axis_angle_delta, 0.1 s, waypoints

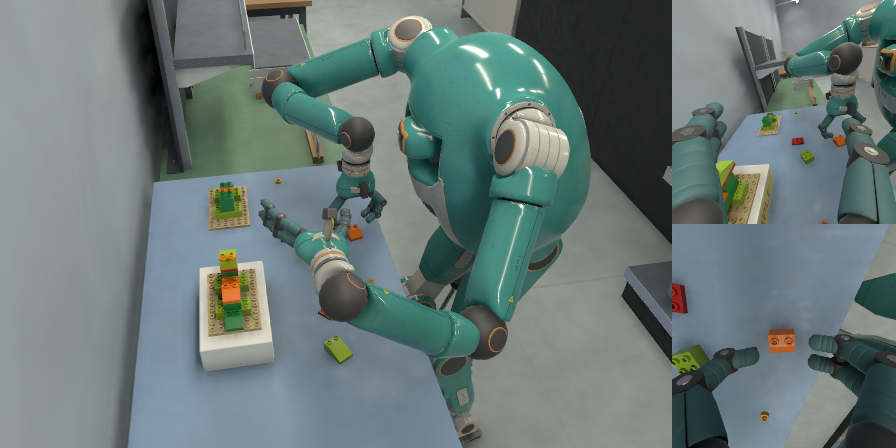R 282 -27 33, 1 0 -100, -99 -15 -1, 48, tips 0 -33 129, 12 32 130, -12 32 130. L 445 163 244, -5 -100 -7, -97 6 -24, 126, tips 0 75 145, 12 -74 147, -12 -74 147. Base. Camera 666 992 907, -25 -74 -63, -95 32 0

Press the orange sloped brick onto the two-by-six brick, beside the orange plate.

right position: 0.0 0.1 -0.3; rotation: 0.96 -0.21 0.20 0.2; gripper: 4.6; thumb: 0.0 0.3 0.0; index: 0.0 -0.2 0.0; middle: 0.0 -0.2 0.0
left position: 0.0 0.1 0.0
base: 0.0 0.0 0.0
